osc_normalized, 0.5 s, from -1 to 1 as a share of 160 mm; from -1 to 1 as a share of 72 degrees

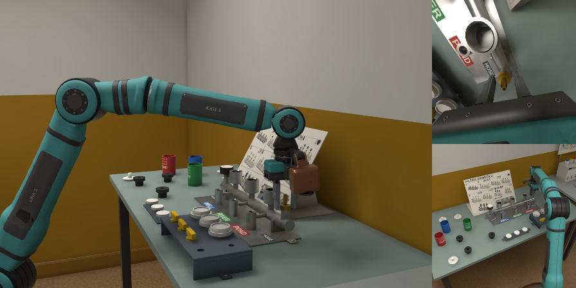R 832 -262 88, 0 0 -100, 100 -3 0, 37. Camera 380 -1315 439, 24 96 -16, 97 -24 0

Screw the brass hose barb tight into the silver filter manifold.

[0.001, 0.000, 0.001, 0.003, 0.001, 0.791, 0.33]
